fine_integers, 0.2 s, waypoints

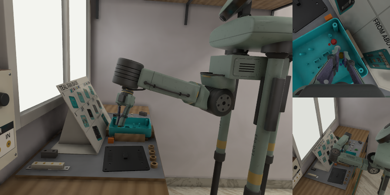R 615 -210 826, 19 33 -93, 87 -49 1, 11. Base. Camera 536 751 1144, -5 -98 -19, -100 4 6
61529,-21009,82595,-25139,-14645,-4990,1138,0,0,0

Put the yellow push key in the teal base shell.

61534,-20974,82397,-25122,-14651,-4988,668,-8,7,1
